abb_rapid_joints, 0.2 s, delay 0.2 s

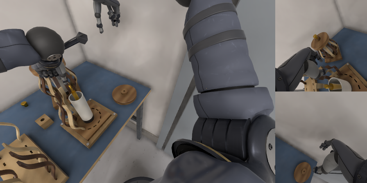R joints 129 26 -120 69 -91 102 -81, 625 -293 383, 0 0 -100, 34 -94 0, 72, tips 15 3 125, 24 90 126, 7 90 125, -10 40 66, -21 39 59. L joints 115 7 -105 91 72 -83 98, 577 -35 255, 9 3 -100, -97 -23 -9, 13, tips 15 -27 124, 15 -68 125, 6 -43 71, -10 -41 63, -22 -40 56. Torso joints 659. Base. Camera 113 -50 570, 53 -42 -73, -62 -79 0
T_ROB_R: MoveAbsJ [129.4,26.5,-120.4,68.6,-91.0,101.7,-81.3], vmax, fine, tool0;
T_ROB_R: g_MoveTo 71.6;
T_ROB_R: Set_thumb [14.6,3.3,124.5];
T_ROB_R: Set_index [24.1,89.8,125.6];
T_ROB_R: Set_middle [6.7,90.1,125.3];
T_ROB_R: Set_ring [-9.8,40.1,66.1];
T_ROB_R: Set_little [-21.0,38.5,59.4];
T_ROB_L: MoveAbsJ [114.6,7.1,-105.3,90.5,72.1,-82.6,98.2], vmax, fine, tool0;
T_ROB_L: g_MoveTo 13.3;
T_ROB_L: Set_thumb [15.0,-27.1,124.1];
T_ROB_L: Set_index [14.9,-67.9,125.5];
T_ROB_L: Set_middle [6.3,-42.9,71.3];
T_ROB_L: Set_ring [-9.9,-40.8,63.1];
T_ROB_L: Set_little [-21.8,-40.1,56.2];
Set_torso [659.1];
Set_base [0.0,0.0,0.0];

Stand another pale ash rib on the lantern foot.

T_ROB_R: MoveAbsJ [129.5,26.5,-120.4,68.6,-91.0,101.8,-81.4], vmax, fine, tool0;
T_ROB_R: Set_thumb [14.6,3.6,124.5];
T_ROB_R: Set_index [24.1,90.0,125.6];
T_ROB_R: Set_middle [6.7,90.3,125.3];
T_ROB_R: Set_ring [-9.8,40.1,66.0];
T_ROB_R: Set_little [-20.6,38.4,58.7];
T_ROB_L: MoveAbsJ [116.2,27.2,-104.2,101.9,72.7,-66.5,71.7], vmax, fine, tool0;
T_ROB_L: g_MoveTo 11.7;
T_ROB_L: Set_thumb [15.0,-27.5,124.0];
T_ROB_L: Set_index [15.1,-65.5,125.1];
T_ROB_L: Set_middle [5.8,-43.6,73.6];
T_ROB_L: Set_ring [-9.9,-40.9,65.0];
T_ROB_L: Set_little [-21.7,-40.0,57.6];
Set_torso [658.1];
Set_base [-0.1,0.0,0.0];
